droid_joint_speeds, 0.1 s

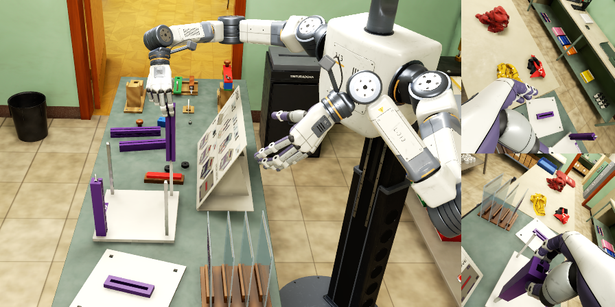R joints 48 72 -41 94 110 -73 -43, 505 -358 347, -9 11 -99, 53 85 5, 25, tips 15 27 124, 24 67 125, 6 68 125, -10 43 56, -21 40 53. L joints 58 52 -27 128 63 -89 124, 530 174 546, 37 -79 -49, -72 -57 39, 96, tips 15 12 123, 21 -106 124, 4 -106 125, -13 -107 122, -28 -104 102. Torso joints 861. Base. Camera 1145 944 1134, -47 -70 -54, -85 53 5

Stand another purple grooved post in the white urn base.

[-0.34, -0.07, -0.07, -0.11, -0.05, 0.31, -0.28, 0.89, 0.000, 0.000, 0.000, 0.000, 0.000, 0.000, 0.000, 0.000, 0.000, 0.000, 0.000, 0.000, 0.000, 0.000, 0.000, 0.00, 0.00, 0.00, 0.00, 0.00, 0.00, 0.00, 0.00, 0.000, 0.000, 0.000, 0.000, 0.000, 0.000, 0.000, 0.000, 0.000, 0.000, 0.000, 0.000, 0.000, 0.000, 0.000, 0.000, 0.000, 0.000, 0.00]
